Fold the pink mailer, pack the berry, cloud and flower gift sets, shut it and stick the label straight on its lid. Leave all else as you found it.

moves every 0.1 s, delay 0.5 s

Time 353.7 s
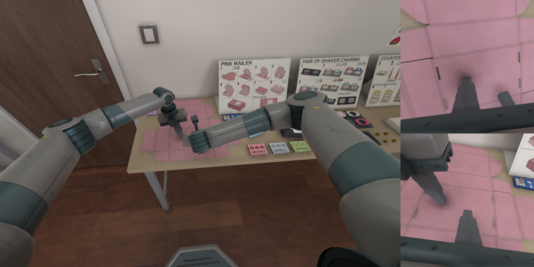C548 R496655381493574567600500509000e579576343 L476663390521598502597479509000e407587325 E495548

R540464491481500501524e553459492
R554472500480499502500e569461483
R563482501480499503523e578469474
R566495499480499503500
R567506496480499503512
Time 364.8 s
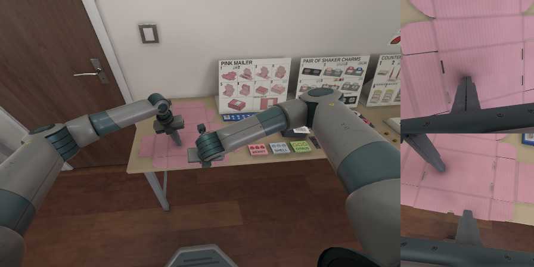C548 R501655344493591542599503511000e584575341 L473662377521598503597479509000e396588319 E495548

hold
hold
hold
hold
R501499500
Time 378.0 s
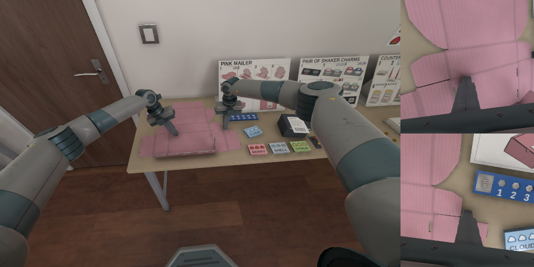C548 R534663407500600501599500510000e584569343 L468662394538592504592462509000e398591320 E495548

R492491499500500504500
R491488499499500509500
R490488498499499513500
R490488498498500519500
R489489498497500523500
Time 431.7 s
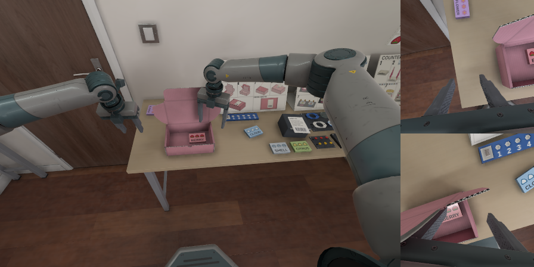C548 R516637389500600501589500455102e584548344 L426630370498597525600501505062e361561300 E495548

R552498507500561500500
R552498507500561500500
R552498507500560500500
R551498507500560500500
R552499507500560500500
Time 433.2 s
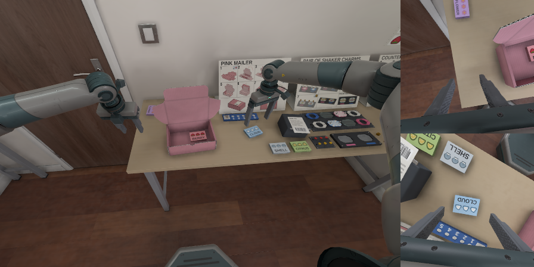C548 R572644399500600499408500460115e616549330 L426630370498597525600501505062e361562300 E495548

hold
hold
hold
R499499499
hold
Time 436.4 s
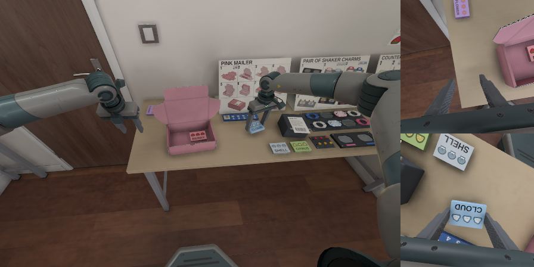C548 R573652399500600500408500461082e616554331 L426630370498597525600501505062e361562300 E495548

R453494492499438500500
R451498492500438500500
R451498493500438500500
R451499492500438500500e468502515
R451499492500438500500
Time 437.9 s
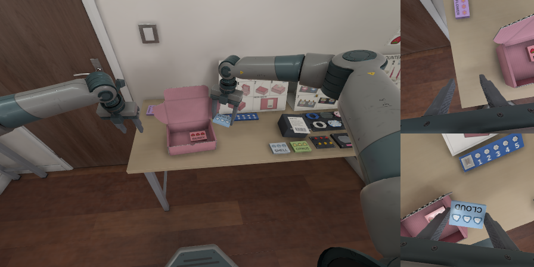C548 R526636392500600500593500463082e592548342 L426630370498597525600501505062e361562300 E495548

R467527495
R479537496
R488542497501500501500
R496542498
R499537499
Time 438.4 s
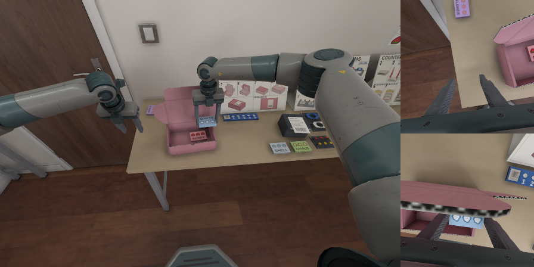C548 R506636390500600500599500516082e577549345 L426630370498597525600501505062e362562300 E495548

R501528499
R501520499
R501511499
hold
hold
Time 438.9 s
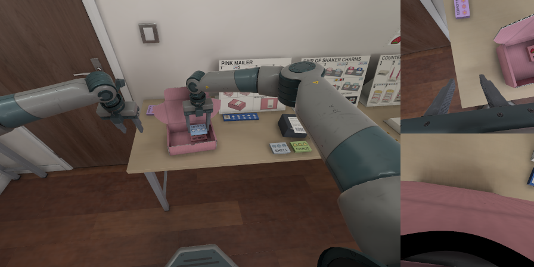C548 R497650389500600500598500517082e568558346 L426630370498597525600501505062e362562300 E495548

hold
hold
hold
hold
R502499499
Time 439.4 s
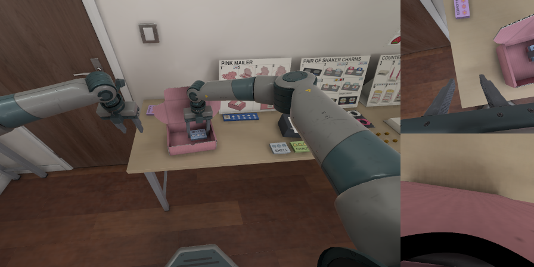C548 R497659389500600500599500517082e567564345 L426630370498597525600501505062e362562300 E495548

hold
hold
R501499499500500500510
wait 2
R501499499
R501489499
R501472498
R502455497 L498499509502500500504
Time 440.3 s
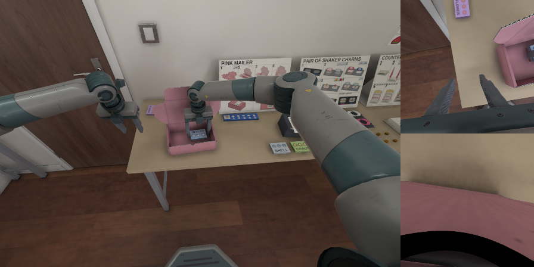C548 R498659389500600501599500517093e567564346 L426630370498597525600501505062e362562300 E495548

R503445496 L492501528506500500500
R509445497 L488504546510501500504
R521451496e521470498 L486506557513502500500e508508507
R534462496499500500496e531475496 L487506561515502500504e510508509
R547473497 L489505563515502500500
R554482496498509501493 L493504564516502500504
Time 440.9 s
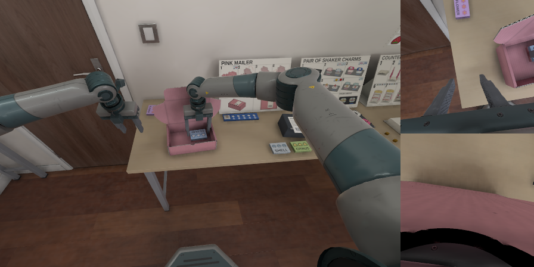C548 R497652388500600501599500517092e568560346 L426630371498597525600501505066e362562300 E495548

R558487496495524503500 L494504565516501501500
R559488497493540505492 L495506565514501501504
R559489497491550506500 L496508564510501501500e531511525
R555489503490554507492 L501512562507501500504e539510531
R548487513489556507500 L507519559
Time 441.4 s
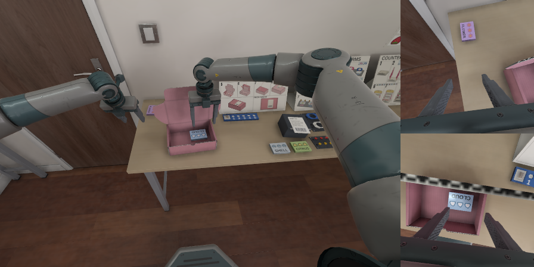C548 R506635388500600501599500517088e579548345 L421633392499592539600499503074e365564302 E495548

R535485527489556507493e516500493 L514527555503500500504
R518483540490557507500 L519534549
R505483549490556507492 L519531538
R497483553491556506500 L513520523
R495485545492547505500
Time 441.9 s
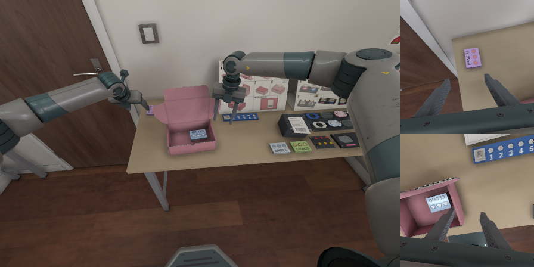C548 R529630387492599494594506467065e600547339 L419636418500585553600499502086e374569310 E495548

R496489528496531503500
hold
hold
R500499501
R500500500500500500500
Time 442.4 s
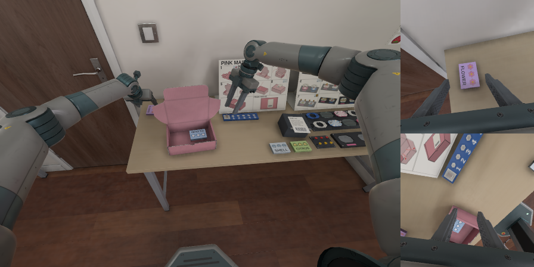C548 R536624402476597492543503410050e601547338 L424647436500584554600499501090e393575321 E495548

hold
hold
hold
hold
hold
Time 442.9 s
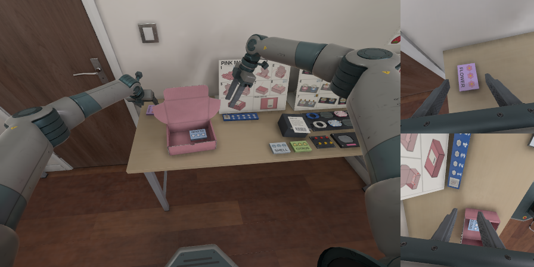C548 R536621410472596495517500401050e598547339 L425648437500584555600499502090e394576322 E495548

R500498498 L500498498
hold
hold
R499499498
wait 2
L500513509500500500486
L500527520500500500484
L501534522
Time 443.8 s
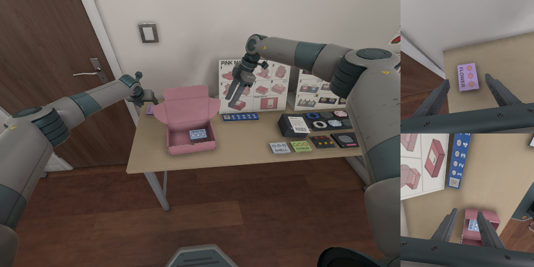C548 R536621410472596495517500402050e598547339 L425648437500584555600499502090e394576321 E495548

L501530517
L500523508
R500498498 L499515503
L499508500
hold
hold
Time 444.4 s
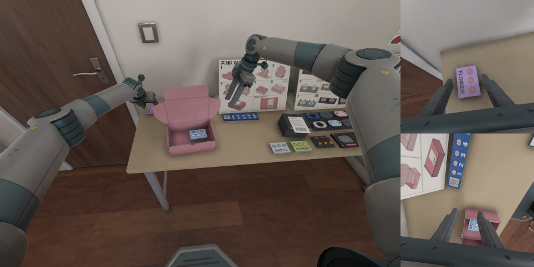C548 R535622410472596495517500402050e597547339 L425655443500584554600499501074e402579324 E495548

hold
hold
L500499497500500500474
hold
hold
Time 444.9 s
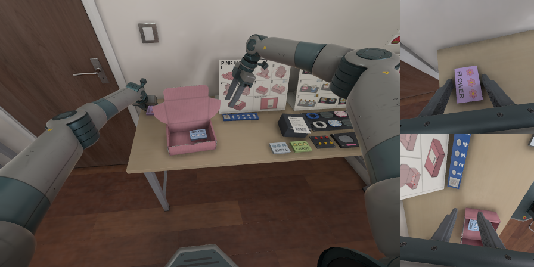C548 R535621410472596495517500402050e597547339 L425661445500584555600499501074e410583326 E495548

hold
hold
hold
hold
hold
hold
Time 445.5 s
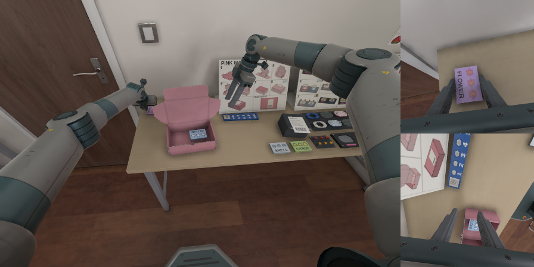C548 R535621410472596495517500402050e597547339 L425661445500584555600499502058e410583326 E495548

hold
L499476491
L496455483e461476493
L490441469
L484442456
L481449445
L481456439
L487466433499500500500e442482464
L494475429499499500500
L504484425499497500500
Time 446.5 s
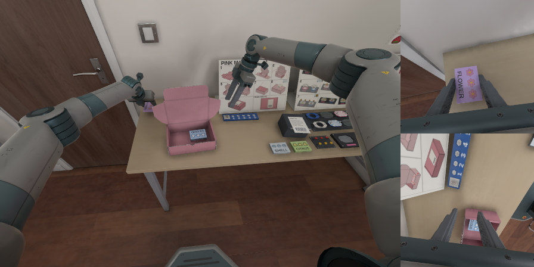C548 R535622410472596495517500402050e597547339 L423649439499583555600500502058e399577323 E495548

L510492423499496500500
L514496423499495500500e473501473
L517498424499494500500e479503477
L523499427499494500500e487503485
L533499435499494500500e498505497
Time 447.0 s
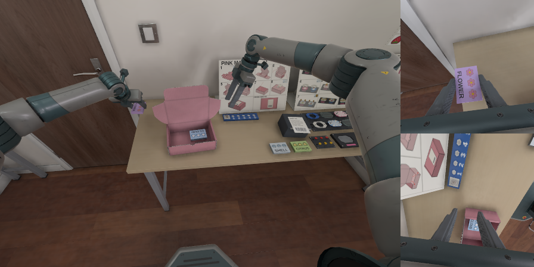C548 R535622410472596495517500402050e598547339 L418634415499583555600500502058e373569309 E495548

L547499454499494500500
L561499476499494500500
L571500495499495500500
L575500506500496500500e561511549
L576500511e564509546
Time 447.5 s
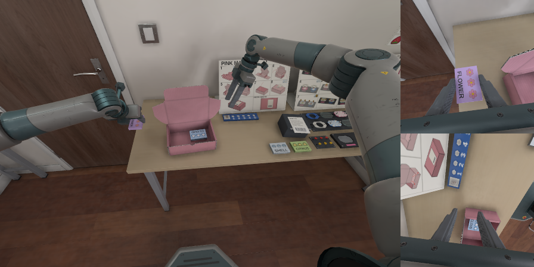C548 R535622410472596495517500402050e597547340 L425633386495583555600500510058e361569298 E495548

L574502512e565508541
L568513511e562514533
L559528510e557522524
L541547508e541531511
L523559505e527536501
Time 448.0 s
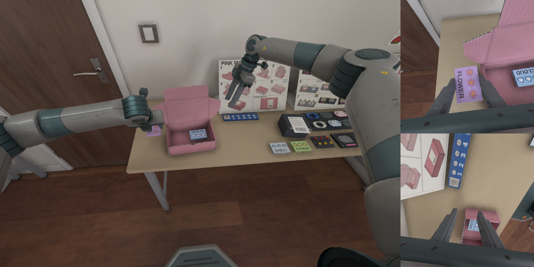C548 R535622410472596495517500402050e597547340 L449633380491584554599500517058e374573309 E495548

L509557502e514533495
L502547500
L500532500
L499522499
L499512499
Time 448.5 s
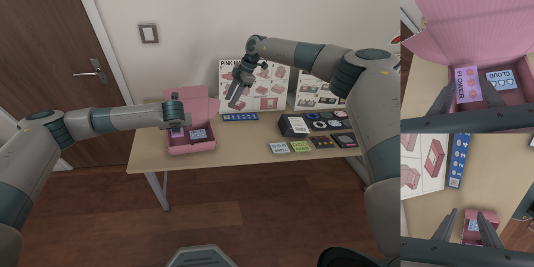C548 R535622410472596495517500402050e597547339 L473643384490584553598500518058e397579322 E495548

hold
L499501499
hold
hold
hold
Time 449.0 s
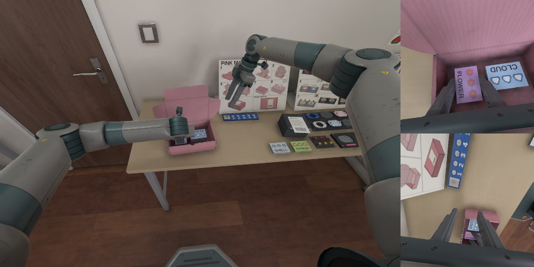C548 R535622410472596495517500402050e597547339 L474659385491584554598500517058e401589320 E495548

hold
L499499500
L499499501
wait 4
L500499499500500500510
L499499499500500500509
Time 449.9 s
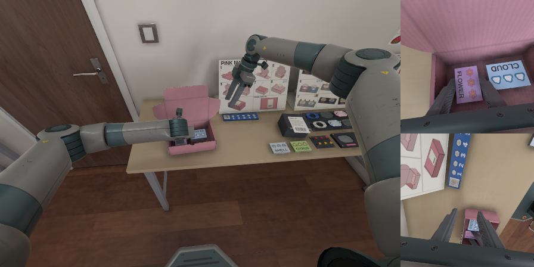C548 R535622410472596495517500402050e597547339 L474660385491584554599500517058e401590320 E495548

hold
hold
L500488497
L501469495
L501451493e496474508
L500441492e494468509
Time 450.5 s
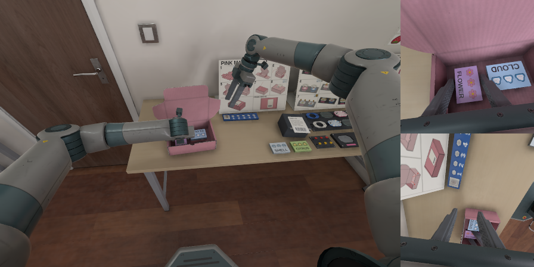C548 R535622410472596495517500402050e597547339 L474660386491584554599500517066e401590320 E495548

L493441490500502500500e486466505
L481446486499505501500
L467457483497515502497
L454470480495529504500
L446480479493541505495
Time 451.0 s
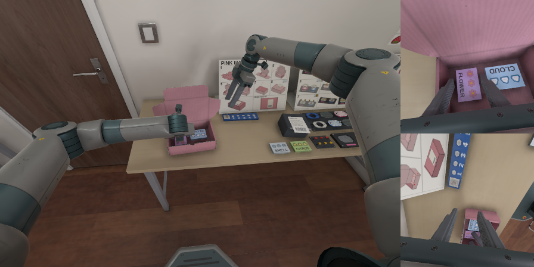C548 R535622410472596495517500402050e597547339 L474653385491584554599500517067e400587321 E495548

L443486478492548505500e422462450
L445488481492549505497e433455452
L450488487492546504500e447456458
L454487493493543504496
L462486506493541504500
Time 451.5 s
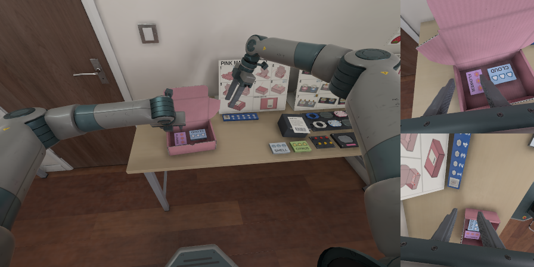C548 R535622410472596495517500402050e597547339 L464633379499585552600503498060e380571315 E495548

L471486520494540504500
L479485533494540504497
L485484541494541504500
L489483545493542504500
L492486538494537504500
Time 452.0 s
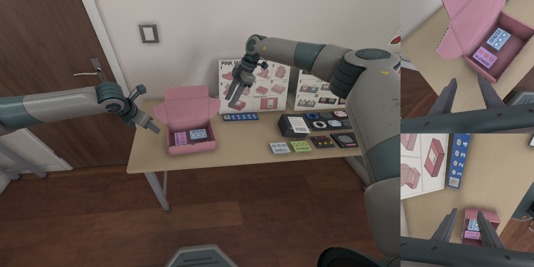C548 R535621410472596495517500402050e597547340 L445629373520591537582506443053e362558301 E495548

L496490524497525502500
hold
L499497502500505501500
hold
hold
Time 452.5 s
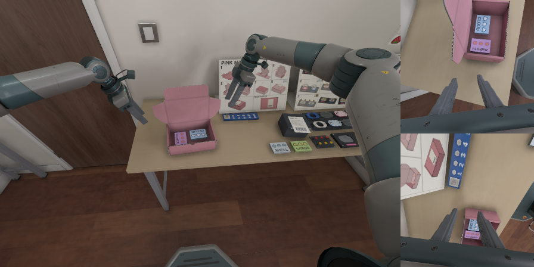C548 R535621410472596495517500402050e597547340 L435623386529595514538502408050e367553306 E495548

hold
R484506498498500500494 L516506504498500500494e518503513
R469512496496500500482 L530512507496500499482e531505522
R464513495 L534513507
R472511496 L527511505
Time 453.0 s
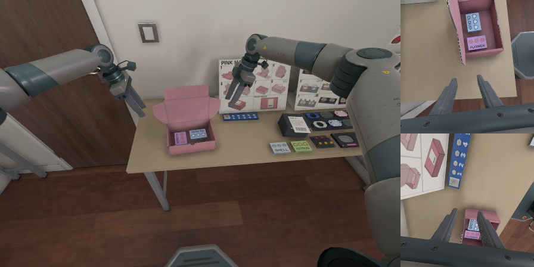C548 R535621410472596495517500402050e598547339 L434621392530595504517499402050e375553313 E495548

L515506502
R493501497500500500468 L508501499500500500468
hold
hold
hold
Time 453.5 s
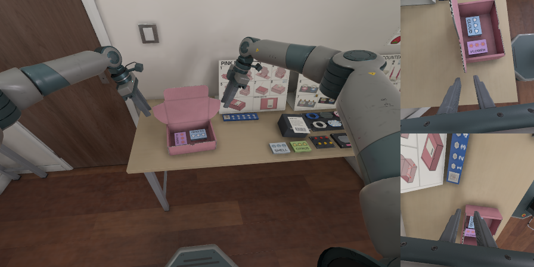C548 R528625409472596492517497402032e591549342 L441624394530595501517496402032e381554317 E495548

R499499498500502500500 L502499499500498500500
R499499494500510499500 L503498495500490501500
R499499488500520499500 L504498490500480501500
R498498482501532498500 L508498484500468502500
R496498477501541498500e529480489 L511498480500459502500
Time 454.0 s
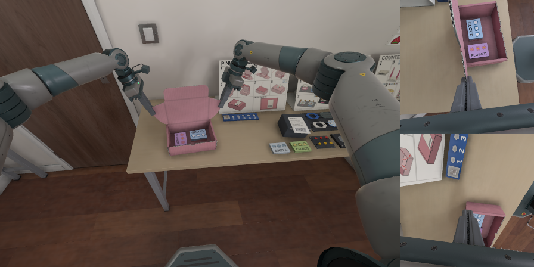C548 R525626409472596491517496402002e589550342 L444626395530595501517495402002e383555319 E495548

R493498475500546498500e521470490 L515498479499454502500
R491498475500548498500 L517498480499452502500
R488498476500548498500 L519498482499452501500e507485505
R486498478500548498500 L521498485499452501500
R484499480500548498500 L523498487499452501500e521498515
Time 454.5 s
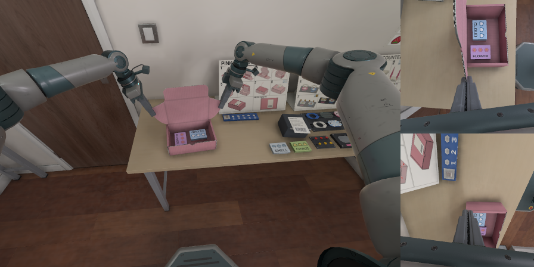C548 R525626407472596496500496400002e594548340 L445626392528596506535496406002e380554316 E495548

R481498482500549498500 L524498490499451501500e527506519
R479499485500549498500 L525498493499451501500
R479499488500546498500 L524499496500454501500
R482500490502538499500 L520500497502461501500
R489503490506525500500 L514503495507474501500
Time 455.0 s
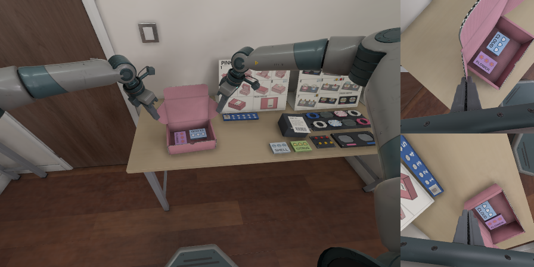C548 R522625398478596514439498421002e601535337 L451625386516596521584498446002e377547315 E495548

R496506488512513502500 L509506491513487502500
R501510485518505503500 L505510486518495503500
R503513483522502503500e506504499 L504513483522499504500e496513498
R503516482525501504500e510520501 L503515483525499504500e498518499
R503518483526500504500e513535503 L503517484526500505500
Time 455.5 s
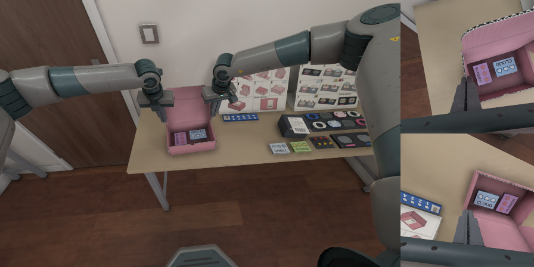C548 R514626393493597524404500473002e588527340 L460626383498597526600500508002e389550322 E495548

R502518485526500505500e511550505 L503517486526500505500
R501518487524501505500e509557505 L503517487525500504500
R501517489522501504500e504553505 L502516489523499504500
R500514491518501504500e501546503 L502514491519499503500
R500509494512500503500e499532501 L502508494513499502500
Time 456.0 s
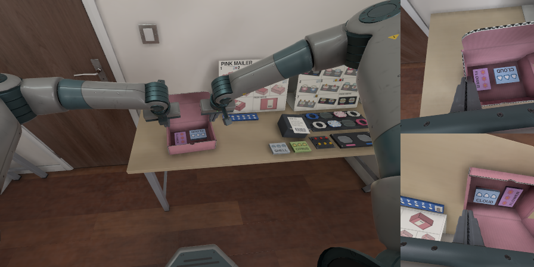C548 R514630388492587548401500484002e590527340 L462630379491587548598500519002e389554322 E495548

Re500518501
hold
R500500498
R500500498500500500500
hold
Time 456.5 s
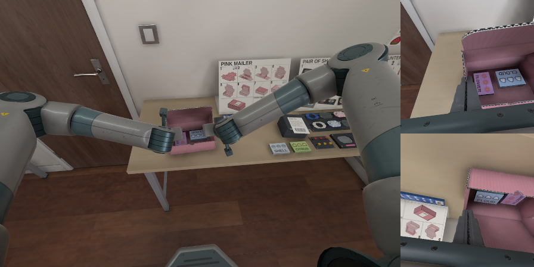C548 R514638384488566574401500484002e593547341 L463638375487566574598499518002e391566323 E495548

L500499499
R499500498500500500512
hold
hold
R500498500
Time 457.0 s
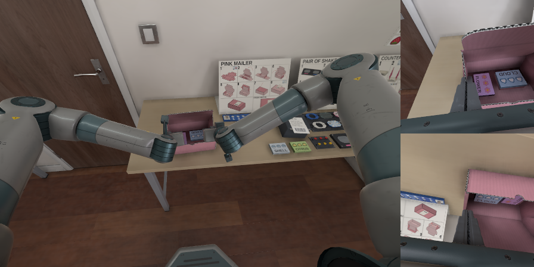C548 R514639383487562577401499484002e594551341 L463639374486562577598499519002e393569323 E495548

R501498496
R504499486e502501500
R511495477500499499507e510496497
R527483479498495497500e542494484
R539468488495488493509e571487468
R538458499491479488500e578472460
